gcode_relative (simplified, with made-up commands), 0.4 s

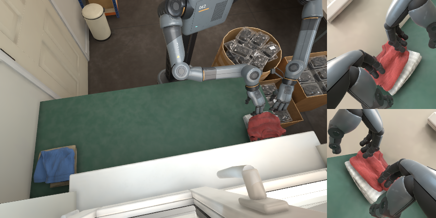R 621 59 98, 11 -2 -99, 99 13 11, 51, tips 17 13 124, 27 80 125, 6 80 125, -16 81 121. L 657 174 101, 12 -5 -99, -80 59 -13, 51, tips 16 -13 123, 27 -81 125, 6 -81 125, -16 -81 121. Base. Camera 743 -566 974, -34 17 -93, 42 91 1

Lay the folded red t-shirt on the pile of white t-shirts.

T1 G91 G1 X17.0 Y-4.0 Z6.8 A-0.8 B1.8 C1.9 S51.6
T2 G91 G1 X15.3 Y-5.1 Z7.1 A1.6 B1.3 C-1.9 S51.4
